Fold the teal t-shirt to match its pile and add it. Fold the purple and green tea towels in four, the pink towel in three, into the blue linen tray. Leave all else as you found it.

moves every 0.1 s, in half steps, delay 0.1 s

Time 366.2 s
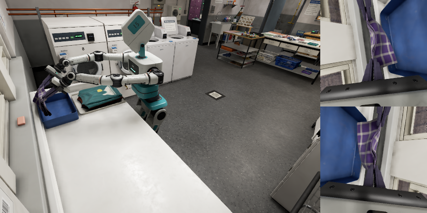C534 R278671536450556434453418467005e363636636 L303671502421555473546582533004e431638521

hold
hold
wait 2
R496510497498500502500 L496510497500500502500
R493520495497500504500 L493520495497500504500
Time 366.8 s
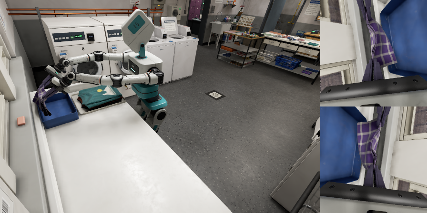C534 R278671536450556434453418467005e363636636 L303671502421555473546582533004e431638521

R491534495497500506500 L491534495497500506500
R493540495495500507500 L491540495497500506500
R495542495495500507500 L495542495495500505500
R496540497495500505500 L498538500495500505500
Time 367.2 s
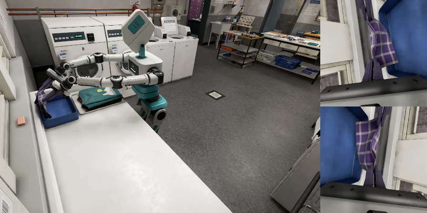C534 R276677535448552433456416469005e363641636 L301677501419552472544584532004e431642522

R502536500 L502536500
R505532505502500500500 L505532505502500498500
R514530512505500495500 L515528510505500495500
R524528517507500491500 L524528515505500493500
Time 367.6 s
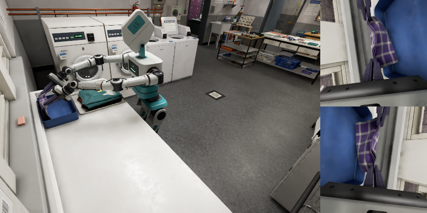C534 R276685535446550432458414470005e363645637 L301685501419551472542585531004e431646520

R529526520507500491500e496486530 L532528519505500491500
R533526523507498491500e496482532 L533526523507500491500
R533526525505498491500e494488529 L533524525507500491500
R533524523505500491500e496492528 L531526523508500489500
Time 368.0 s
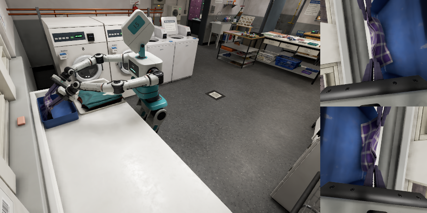C534 R282692540450557435453419466005e362643642 L307691505422557474547581534004e435647513

R531528521508500489500 L529528522508500489500
R528526520510500489500 L528526520508500489500
R528526520508500489500 L528526520508500489500
R528526518508500489500 L526526520508500489500
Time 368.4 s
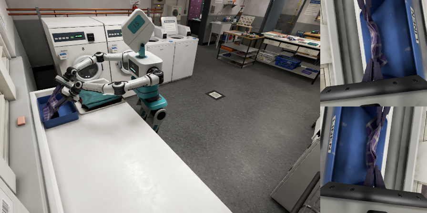C534 R288696544454563437447424463005e362642647 L313696509426563477552576538004e437647510

R526528518510498489500 L526526518508500489500
R526528518510498487500 L524528517510500487500
R524530515510500485500 L524532517510500485500
R520532513510500485500 L522532515510500485500
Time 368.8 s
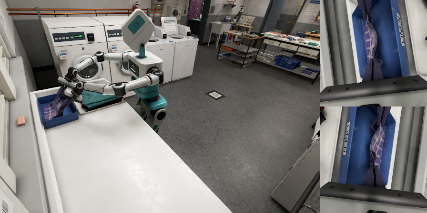C534 R294702548459570441442431458005e361642650 L319702513431570480558569542004e438649508

R517528510510500487500 L516528512510500487500
R513522508507500491500 L511520508507500491500
R505512505503500494500 L505510505503500494500
R502504502
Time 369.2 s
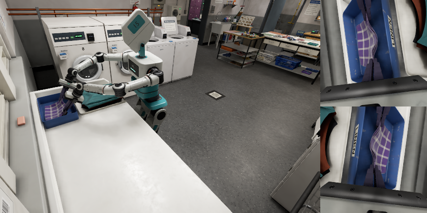C534 R298709551467578447435440453005e362643648 L323709517439578486565559547004e437650509

hold
hold
hold
hold
R502508502503500496500 L502510500503500496500
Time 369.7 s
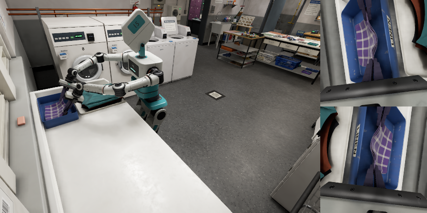C534 R298709551468578447434441453005e362643648 L323709517440579486566559547004e437650510

R504516503505500495517 L504518501505500495518
R504516503505500495500 L504518503505500495500
R504508503505500495500 L505510505505500497500
R504502503 L504504503
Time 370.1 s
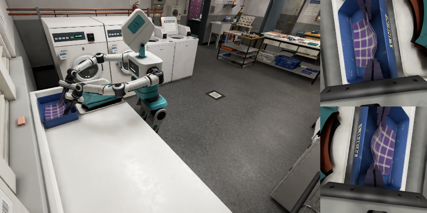C534 R299712552470581449432444452005e362644647 L324712517442581489568555549004e437651511

L502502500500500498500
hold
hold
hold
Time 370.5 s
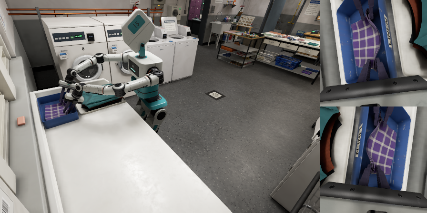C534 R299712552471581450432446451022e362644646 L324712517443581489568554549022e436651511

R503490506 L506488501
R508478513500500500503 L514478504500500500504
R515464520 L523464505
R521456523500500500507 L529454508500500500507
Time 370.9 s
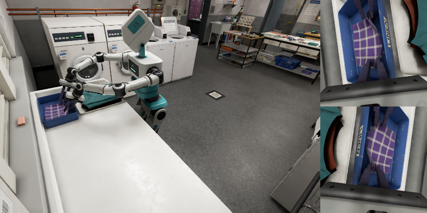C534 R300709554471581450432445451022e362642648 L326709518443581489568554549022e437650509

R521450521 L529448512
R524450519498498502503 L526450516498500502507
R524450519 L524450517
R524450519498500502503 L524448517498500502503
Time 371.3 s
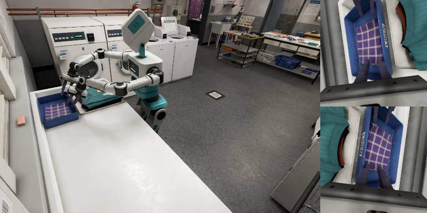C534 R305698559470580449433444451032e362636657 L332698521442580488567556548032e441645502

R524450515 L524450517
R526454516 L526454514
R528456514 L529458512
R528460514502500498500e508472517 L533458509503500496500
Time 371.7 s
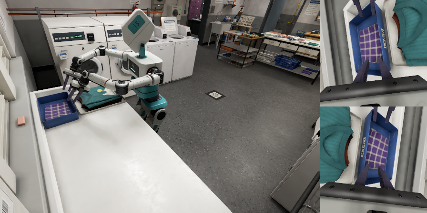C534 R311688562469580448433443452035e363632665 L338687524441580487567557548035e444639499

R528462514505500497500 L538462503
R530462514505500495503 L543462496503500496503
R532464515503500494500 L546466492503500494500
R532466515503500494504 L550466491505500495504
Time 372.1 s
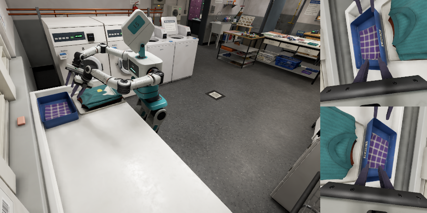C534 R317679565471582450432446451035e365626668 L347679524443581489568555549035e448635494

R532470515 L553470485505500495500
R533472511503498496500 L553472481
R527480510503500496500 L545480484501500496500
R519486507503500496500 L534486489501500496500
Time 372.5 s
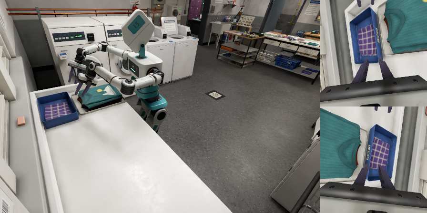C534 R324673568474583451431449450039e366623672 L358672521445583491569552550039e456632488

R510494503 L517494492
L505498497
hold
hold
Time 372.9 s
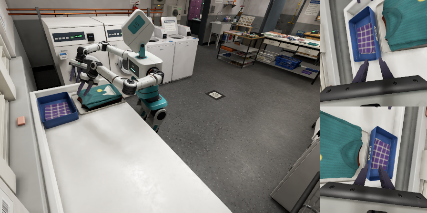C534 R326671569475584452430450449039e366623672 L361671520446584491570550550039e459631486

R500500500
hold
B493500500
B480500500
B466500500
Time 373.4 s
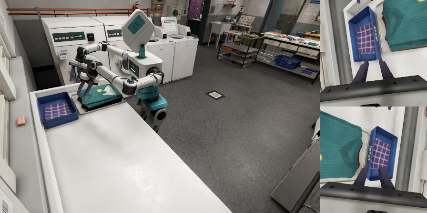C534 R326671569475584452430450449039e367623673 L361671520446584491570550550039e460631487

B454500500
B445500500
B440500500
B440500500
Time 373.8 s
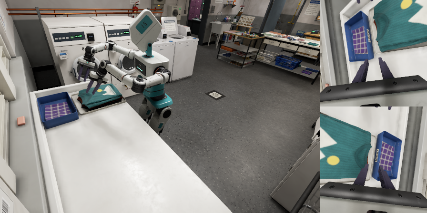C534 R342672579475584452430450449039e383623683 L377671530446584491570550550039e475631496

B443500501
B449500501
B458500500
B471500500
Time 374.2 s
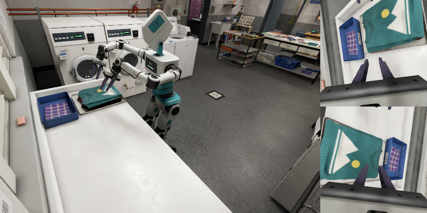C534 R364671592475584452430450449039e404623696 L399671544446584491570550550039e497631510

B485500500
B496500501
B501500506
B501500513
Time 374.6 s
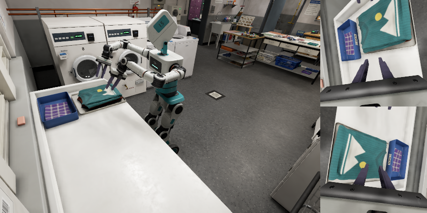C534 R371671597475584452430450449039e411623700 L407671548446584491570551550039e504631514

B500500519
B499500525
R500500498 L502500498 B499500532
B500500538
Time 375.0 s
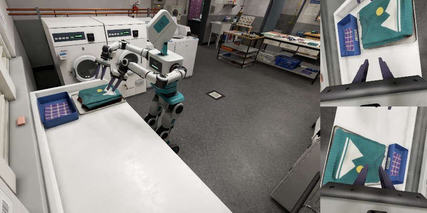C534 R373671588478584451433450445039e408623694 L411671541447584488567550554039e511631513

B500500544
B500500550
L500500500 B500500555
R502500498 B500500559
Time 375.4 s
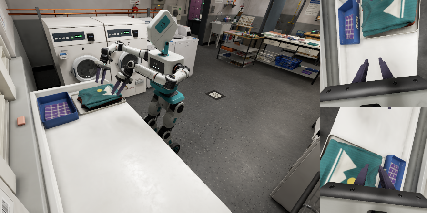C534 R381671568484584448441450437039e401622677 L424671527449584481560550563039e527631512

B500500564
B500500568
L502500498 B500500572
B500500575
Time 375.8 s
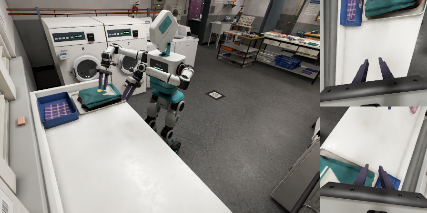C534 R396671541495584446454450427039e395622652 L447671509453584472546550573039e551631514

B500500578
B500500580
B500500582
B500500584
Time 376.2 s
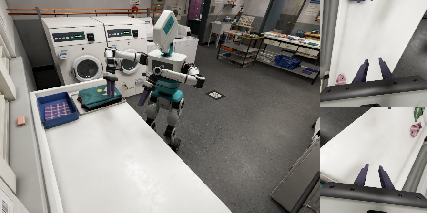C534 R422671514507584446472450418039e395622621 L479671494461584462528550582039e579631523

B500500585
B500500584
B500500584
B500500583
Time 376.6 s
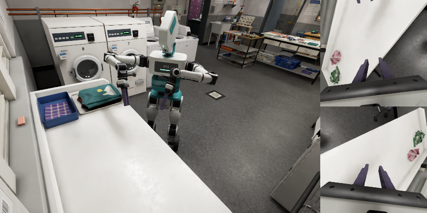C534 R456671491521584450494450414039e403622588 L517671487472584453506550586039e605631540

B500500582
B500500580
B500500578
B500500575
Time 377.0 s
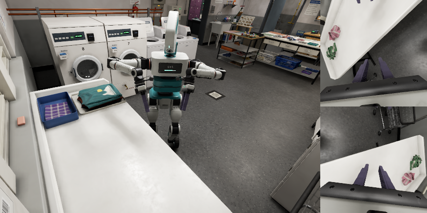C534 R494671478532584457516450415039e418622559 L554671489485584448485550585039e626631563

B500500571
B500500568
B500500564
L498500500 B500500559
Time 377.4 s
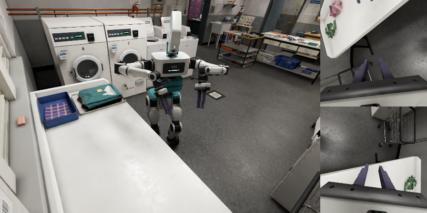C534 R529671475541584465534450420039e437622537 L585671498497584446466550580039e640631587

B500500554
B500500549
B500500543
R498500500 B500500537
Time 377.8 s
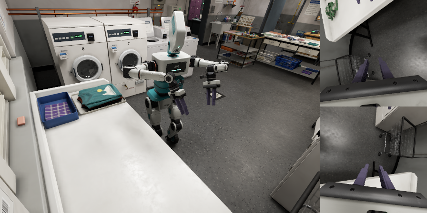C534 R556671478546584472547450427039e455622523 L607671510506584446454550573039e646631606

B500500531
B500500525
L498500498 B500500519
B500500512
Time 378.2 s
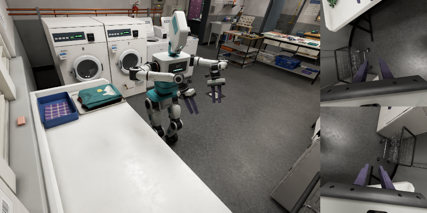C534 R571671481549584477554450432039e466622517 L619671519511584447447550568039e648631618

R498500498 B500500505
L498500500 B503500501
R498500500 B510500500
B518500500
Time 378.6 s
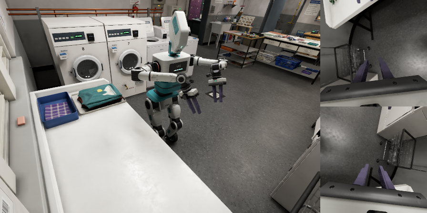C534 R575671482549584478555450433039e469623515 L621671521512584447445550567039e649631620

B526500500
B534500500
B542500500
B548500501
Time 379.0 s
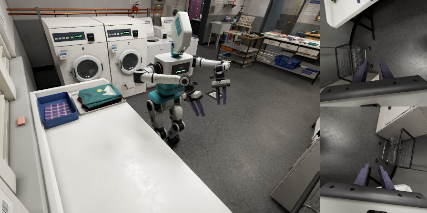C534 R581671474550584478555450433039e475623507 L627671512513584447445550567039e655631611

B554501501
B558500500
B562500500
B566500500
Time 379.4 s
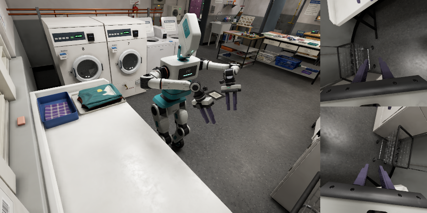C534 R595671455550584478555450433039e489623488 L641671493513584447445550567039e669631593

B569500500
B570500500
B571500500
B570500500
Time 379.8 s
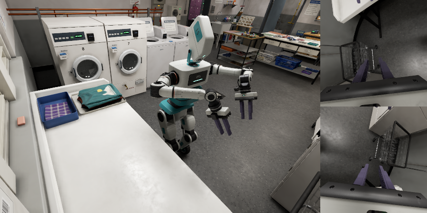C534 R612671431550584478555450433039e506623464 L659671469512584447445550567039e686631569

B568500500
B566500500
B563500501
B559500501
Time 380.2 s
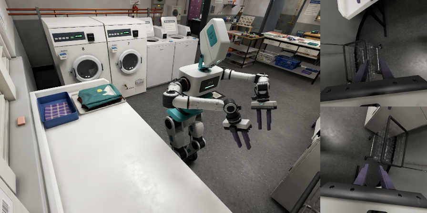C534 R630671406550584478555450433039e524623440 L676671445512584447445550567039e704631544

B554500500
B548500500
B541500500
B534500500
